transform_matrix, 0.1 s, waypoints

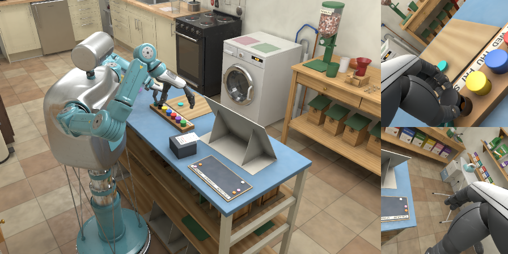R 489 -231 487, 0 0 -100, 100 0 0, 96, tips 15 -12 123, 21 106 124, 4 106 125. L 235 511 76, 0 0 -100, -82 -57 0, 28, tips 15 -26 124, 25 -69 125, 5 -69 125. Base. Camera 703 -1304 1090, -12 83 -55, 99 15 0
right matrix: -0.001 1.000 -0.001 0.489 1.000 0.001 0.002 -0.231 0.002 -0.001 -1.000 0.487; gripper: 0.096; thumb: 0.015 -0.012 0.123; index: 0.021 0.106 0.124; middle: 0.004 0.106 0.125
left matrix: 0.573 -0.819 -0.001 0.235 -0.819 -0.573 0.000 0.511 0.000 0.000 -1.000 0.076; gripper: 0.028; thumb: 0.015 -0.026 0.124; index: 0.025 -0.069 0.125; middle: 0.005 -0.069 0.125
base: 0.000 0.000 0.000

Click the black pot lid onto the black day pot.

right matrix: 0.000 1.000 -0.001 0.489 1.000 0.000 0.000 -0.231 0.000 -0.001 -1.000 0.487
left matrix: 0.574 -0.819 -0.001 0.234 -0.819 -0.574 0.000 0.509 -0.001 0.001 -1.000 0.072; gripper: 0.014; thumb: 0.019 -0.057 0.113; index: 0.022 -0.052 0.120; middle: 0.006 -0.052 0.119
